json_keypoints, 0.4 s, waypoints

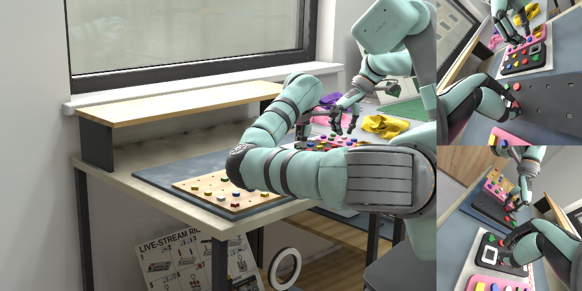R 517 -314 85, 1 2 -100, 49 87 2, 15, tips 12 25 104, 18 53 105, 3 53 106. L 553 -164 58, 1 -2 -100, -61 79 -2, 6, tips 13 -25 105, 13 -49 106, 6 -37 55. Base. Camera -217 1031 479, 64 -72 -28, -75 -66 0
{"right": {"points": [515.9, -316.1, 205.2, 508.3, -329.6, 84.9, 525.8, -298.8, 85.5], "thumb": [12.4, 25.3, 104.4], "index": [17.6, 53.5, 105.5], "middle": [3.3, 53.1, 105.5]}, "left": {"points": [551.2, -161.9, 177.8, 544.8, -153.4, 57.6, 560.5, -174.0, 58.1], "thumb": [12.7, -24.7, 104.6], "index": [13.1, -49.4, 106.0], "middle": [5.5, -37.0, 54.9]}, "base": [0.0, 0.0, 0.000]}

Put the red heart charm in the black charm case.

{"right": {"points": [515.9, -316.2, 205.1, 508.1, -329.8, 84.8, 525.9, -298.6, 85.5], "thumb": [12.3, 25.3, 104.3], "index": [17.6, 52.9, 105.3], "middle": [3.4, 53.0, 105.2]}, "left": {"points": [551.0, -161.5, 170.9, 546.3, -155.4, 50.8, 558.5, -171.3, 51.2], "thumb": [13.5, -33.7, 101.9], "index": [15.0, -40.6, 103.1], "middle": [5.5, -37.0, 54.7]}, "base": [0.1, -0.1, 0.000]}
